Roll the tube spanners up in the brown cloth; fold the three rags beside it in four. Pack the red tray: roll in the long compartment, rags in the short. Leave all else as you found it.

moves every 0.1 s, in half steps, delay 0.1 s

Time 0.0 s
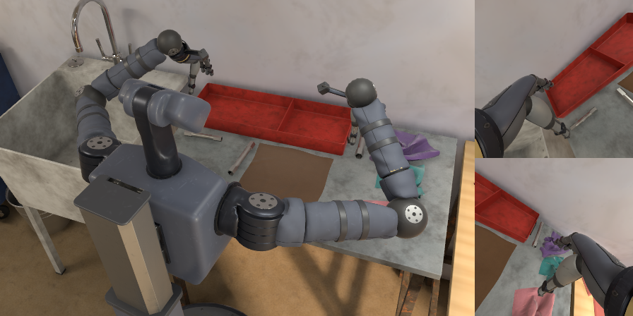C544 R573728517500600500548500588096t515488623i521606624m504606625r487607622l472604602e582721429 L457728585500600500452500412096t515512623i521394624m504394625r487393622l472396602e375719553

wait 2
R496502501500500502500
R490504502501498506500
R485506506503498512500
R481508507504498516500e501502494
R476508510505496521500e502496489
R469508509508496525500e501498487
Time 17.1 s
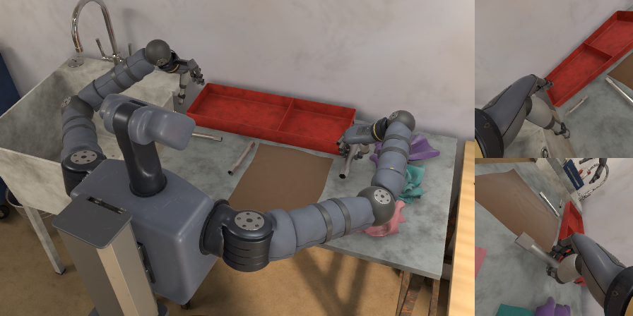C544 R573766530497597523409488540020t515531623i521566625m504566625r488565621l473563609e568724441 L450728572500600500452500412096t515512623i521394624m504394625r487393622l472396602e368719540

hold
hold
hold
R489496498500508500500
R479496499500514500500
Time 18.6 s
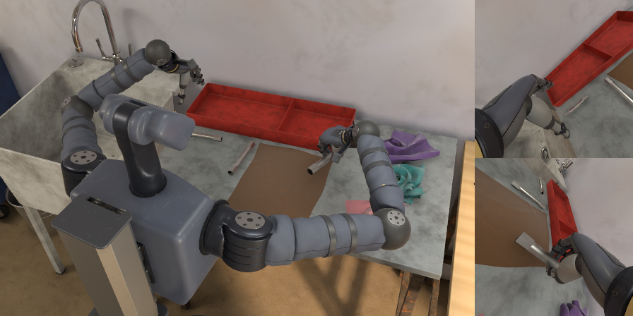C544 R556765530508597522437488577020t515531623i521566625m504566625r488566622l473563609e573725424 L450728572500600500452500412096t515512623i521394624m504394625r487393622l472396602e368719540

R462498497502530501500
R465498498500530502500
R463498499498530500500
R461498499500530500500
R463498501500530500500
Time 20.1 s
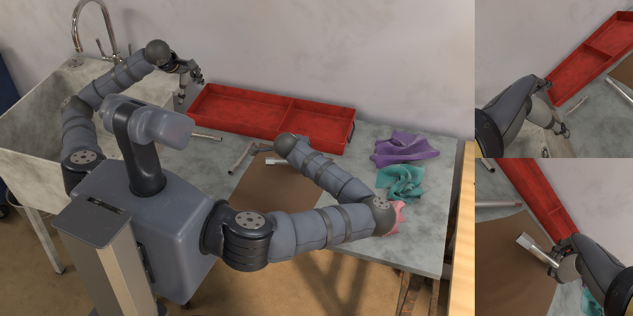C544 R528771530522597509515487598020t515531623i521566625m504566625r488566622l473563609e567730440 L450728572500600500452500412096t515512623i521394624m504394625r487393622l472396602e368719540

R477516499500522500500
R477516499500522500500
R480516501500520500500
R482514500500518500500
R484512500500516498500
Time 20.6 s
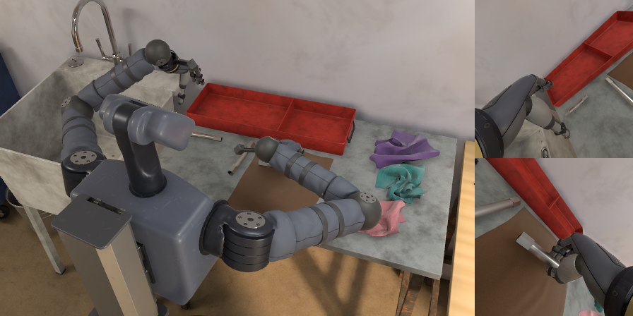C544 R523775530523597505534487593020t515531623i521566625m504566625r488566622l473563609e562735448 L450728572500600500452500412096t515512623i521394624m504394625r487393622l472396602e368719540

R490508500500510498500t503524491i499484495m501489495r500498500
hold
hold
hold
R500500498
R500504500
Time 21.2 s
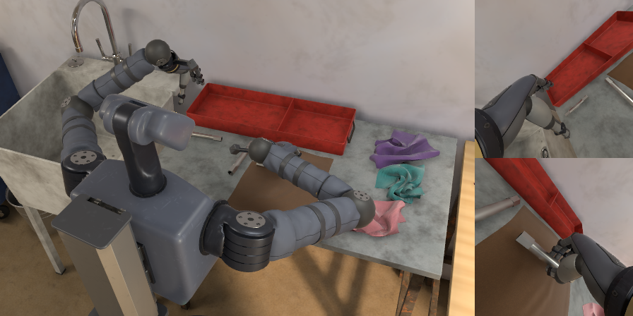C544 R522777530524597504538487591020t516531623i521566625m505566625r488565622l473563609e560737450 L450728572500600500452500412096t515512623i521394624m504394625r487393622l472396602e368719540

R500508500
R500508500
R500510498
R500510498
R500510500
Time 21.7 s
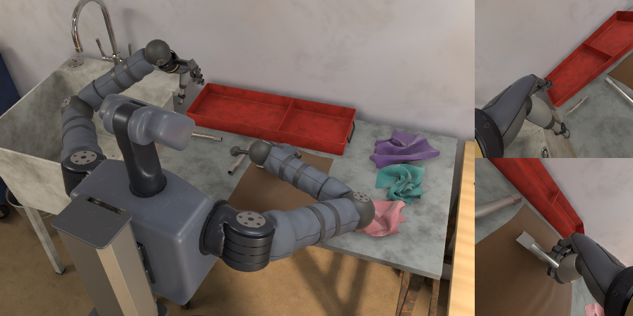C544 R522780530524597504538487592020t516531623i521566625m505566625r488565622l473563609e560738449 L450728572500600500452500412096t515512623i521394624m504394625r487393622l472396602e368719540

R500508500
R498508500
R500504500
hold
hold
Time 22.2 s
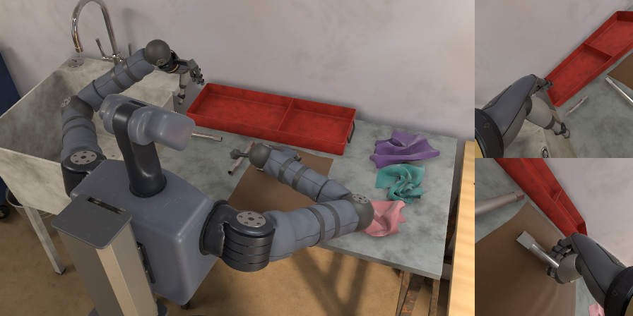C544 R522782530524597504538487592020t516531623i521566625m505566625r488565622l473563609e559739449 L450728572500600500452500412096t515512623i521394624m504394625r487393622l472396602e368719540

Rt501523492m500491496r500498500
Rt500520493i499486496
R500500500t500516495i499488497m500493497
Rt500508498i500495499m500497499r500499500
Rt501500500i501500500m500501500r500501500
Rt500499500i500502500m500502500r500502500l500502500
Rt500498500i500503500m500503500r500504500l500504500
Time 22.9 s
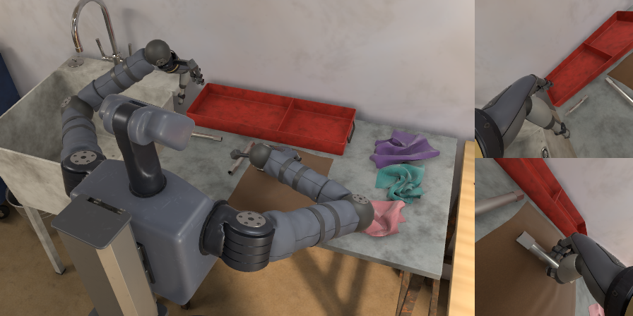C544 R522782530524597504538487592023t516529624i521567626m504566625r487565622l473563609e559739449 L450728572500600500452500412096t515512623i521394624m504394625r487393622l472396602e368719540

Rt500497500i500504500m500504500r500505500l500505500
Rt500494500i500505500m500505501r500507499l500510500
Rt499493500i500503500
hold
Rt500498500r500501500
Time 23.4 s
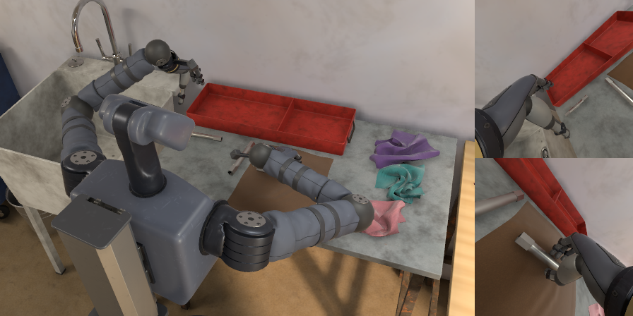C544 R522782530524597504538487592035t515522624i521573626m504572625r487573621l472574609e559739449 L450728572500600500452500412096t515512623i521394624m504394625r487393622l472396602e368719540

hold
hold
R500488498
R500474498m500501500e503482505
R500466498
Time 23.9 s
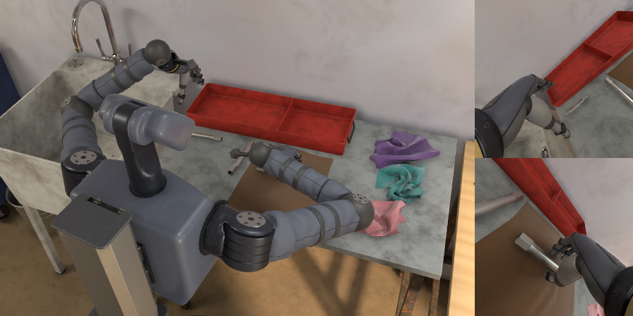C544 R522780530524597504538487592037t515521624i521573626m504572626r487573621l472575609e560739449 L450728572500600500452500412096t515512623i521394624m504394625r487393622l472396602e368719540

R500466498t500499501l500501500
R500466500
R500472500t500499500
R500484500
R500494500
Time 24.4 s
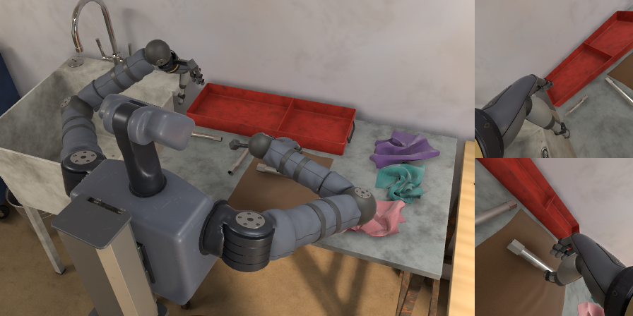C544 R522771530524597504538487592038t515520624i521573626m504573626r487573621l472576609e561734450 L450728572500600500452500412096t515512623i521394624m504394625r487393622l472396602e368719540

hold
hold
R501496498500500502500 L505504497500508500500t500499500r500501500l500501500
R503490497i500501500r500501500 L513510493500514500500t500494502i500503501m500502500r500503500l500502501
R506488499500498502500 L517512492500518500500t500498501m500503500
R508488498501498504500 L518514491500520500500t500497501i500503501m500504500r500504500l500501501
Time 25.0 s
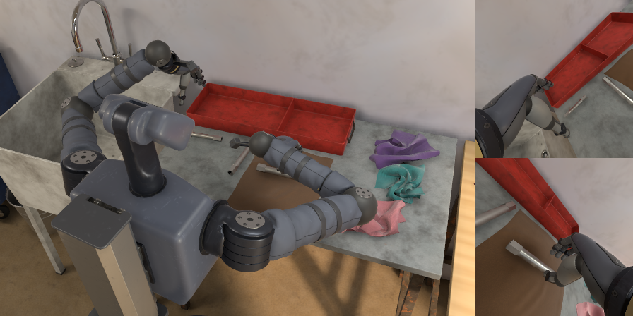C544 R522770529523597504538487591038t515520624i521573626m504573626r487574621l472576609e561734450 L451729572500600500447500415096t515510624i521395624m504394625r488394622l472397603e368719540

R507488496 L518516491500522500500t500495501i500502501m500500501l500502501
R509486496501498504500m500501500l500501500 L518518489500524500500t500489502i500504501m500501500r500504500l500503502
R511486495 L518518489500524500500t500499500i500502500
R513486495501498504500t500499500i500501500 L522518489500524500500t500493502i500503501m500504500r500504500l500503502
R513484495501498504500 L522520489500526500500t500502499i500496499l500501500
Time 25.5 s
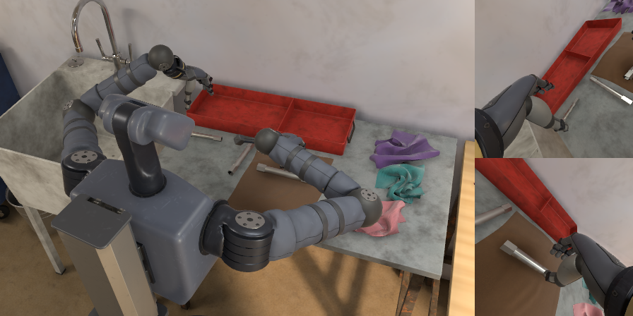C544 R524766528520598505537488592039t515520624i521574626m504574626r487574621l472577609e564732446 L456734569500600500429500430087t515502625i521403627m504398625r488400622l472400605e369723540

R517484494501498504500r500501500 L522522489500526498500t500500499i500501498m500505500r500505500l500503502
R517486494501496504500 L524522488500528498500i500503499r500503500l500501501
R519486493501496504500m500501500l500501500 L524524488500528500500t500499499i500507499m500504500r500505500l500503502
R521486495501498504500 L526524488500528500500t500497500i500503500m500505500l501502501
R521486493501498504500e513486478 L526526488500530500500t500496500i500503500r500505500l501504502
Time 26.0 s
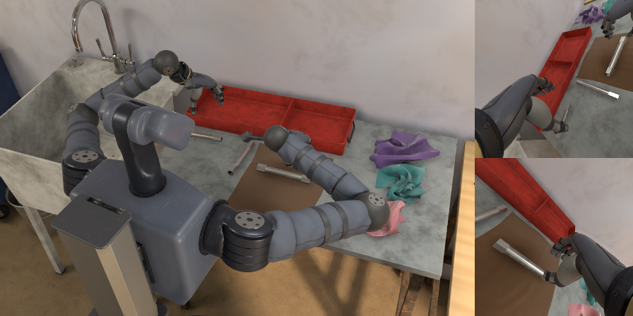C544 R529762527516599507535488593041t515519624i521575626m504575626r487575621l472577609e567730440 L463740565500600500413500451080t515501625i521408626m504404626r488407621l472404607e371727540

R521486493501496504500e513488476 L524528488500530500500t500496500i500503500m500505500
R523488492501496504500t500499500i500501500r500501500e514490472 L523526486500530500500t500496500m500505500r500505500l500504501
R525490492501498504500 L525526486500530500500t500496500i500503500m500505500l500503501
R525490492503498503500 L525528486500530498500t499496500i500504500m500505500r500504500l500506501
R527490491501496504500 L526528488500528498500t500496500m500505500r500503500
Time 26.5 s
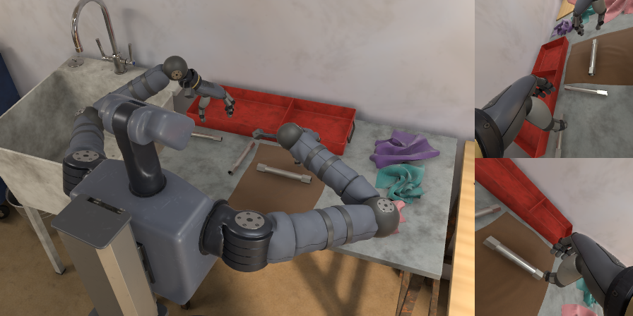C544 R535759525513599508533488594042t515519624i521575626m504575626r487576621l472577609e570727435 L469747562500600500403500476070t515496625i521411626m504411626r488413621l473409608e375730540

R527490491501496504500m500501500l500501500 L526528488500528500500t500496500i500503500m500505500r500504500l500505501
R531490491503496503500 L523530486500530500500t500496500i500504500m500504500
R532492488503496503500t500499500 L523530486500530500500t500496500m500505500r500504500l500504500
R532492488503496503500 L524528488500528500500t500496500i500504500
R533492490503496503500 L524528488500526500500t500496500i500504500m500504500r500504500l500503500
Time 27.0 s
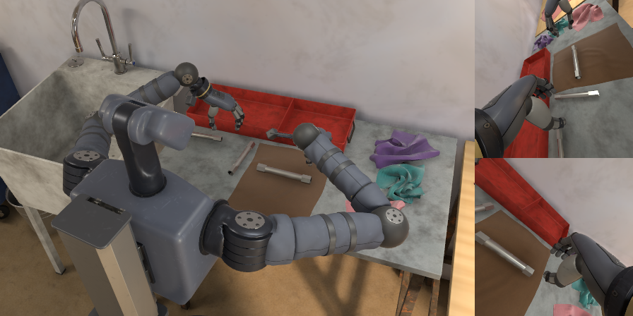C544 R542757523509599510530487595043t515518624i521575626m504576626r487576621l472578609e573726426 L476755558500600500400500504058t515490625i521417626m504418626r488417621l473416610e381734540

R535494490502496501500 L522528489500526500500t500496500i500504500l500502500
R535494490502496501500i500501499r500501500l500501500 L520528489500526500500t500495500r500504500l500503500
R535494490505498503500 L520526489500524500500t501485498i500508499m500505499
R532494488505498503500i500501500 L518526489500522500500t500496500i500504500m500504500r500503500l500503500
R532496488502496501500 L518524489500522500500t500495499i500505499m500503499
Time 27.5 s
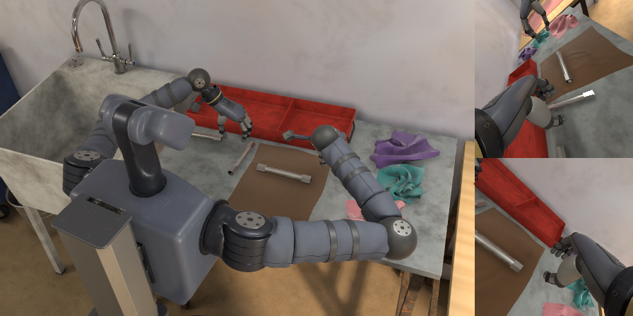C544 R553755519506599514526485595044t515518624i521576625m504576626r487577621l472579610e575724415 L483764555500600500405500531039t516478624i521425625m504424625r488423622l473421609e391738540

R531496491502496501500t500499500m500501499 L516522490500520500500t499503500i500501500m500502500r500503500l500502500
R529496493502498501500m500501500 L517522492500518500500t500498500i500502500m500501500l500502500
R525496492502498501500m500501500 L515520492500516500500t500494499i500503500m500501500
R513498495 L507510496t500501500i500499500
L501502498
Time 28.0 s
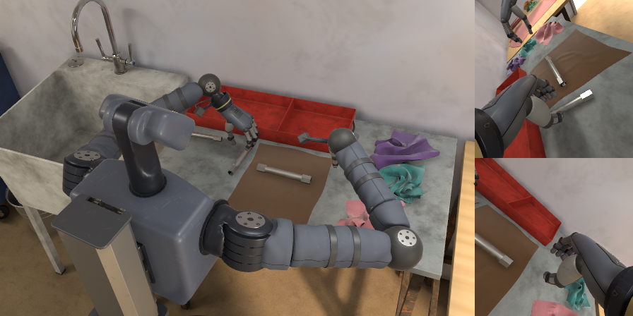C544 R560754517504599517524483596045t515517624i521577626m504577625r487577621l472579610e575723409 L487770553500600500412500547032t515475623i521429625m504427625r488426622l473424609e396740539

hold
hold
R500500500
L500500500
L500506500
L500516500
